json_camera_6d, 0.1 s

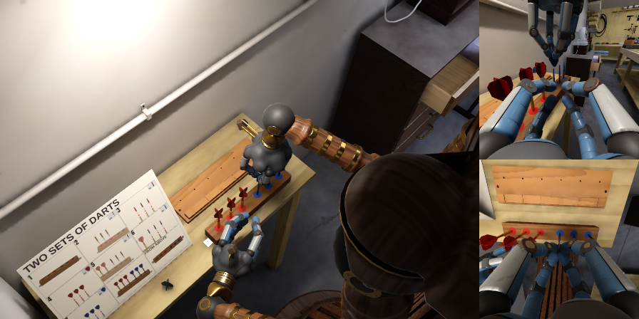R 66 43 1472, -11 51 85, 99 3 11, 7, tips 0 -17 177, 17 0 177, 0 9 178, -11 -1 178. L 29 186 1455, 36 -77 53, 69 -16 -71, 24, tips 0 22 179, 21 0 179, 0 -22 179, -21 0 179. Base. Camera 1431, 3 -54 -84
{"right": {"position": [0.066, 0.043, 1.472], "rotation": [-0.031, -0.860, 0.510, 0.993, 0.030, 0.111], "gripper": 0.007, "thumb": [0.000, -0.017, 0.177], "index": [0.017, 0.000, 0.177], "middle": [0.000, 0.009, 0.178], "ring": [-0.011, -0.001, 0.178]}, "left": {"position": [0.029, 0.186, 1.455], "rotation": [-0.628, -0.622, -0.467, 0.688, -0.165, -0.706], "gripper": 0.024, "thumb": [0.000, 0.022, 0.179], "index": [0.021, 0.000, 0.179], "middle": [0.000, -0.022, 0.179], "ring": [-0.021, 0.000, 0.179]}, "base": [0.000, 0.000, 0.000]}

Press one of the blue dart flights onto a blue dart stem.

{"right": {"position": [0.066, 0.043, 1.472], "rotation": [-0.032, -0.860, 0.510, 0.993, 0.029, 0.111], "gripper": 0.000, "thumb": [-0.001, -0.016, 0.177], "index": [0.014, 0.003, 0.176], "middle": [-0.004, -0.004, 0.170], "ring": [0.002, 0.004, 0.171]}, "left": {"position": [0.029, 0.186, 1.455], "rotation": [-0.629, -0.622, -0.467, 0.688, -0.165, -0.707], "gripper": 0.024, "thumb": [0.000, 0.021, 0.179], "index": [0.021, 0.000, 0.178], "middle": [0.000, -0.021, 0.179], "ring": [-0.022, 0.000, 0.179]}, "base": [0.000, 0.000, 0.000]}
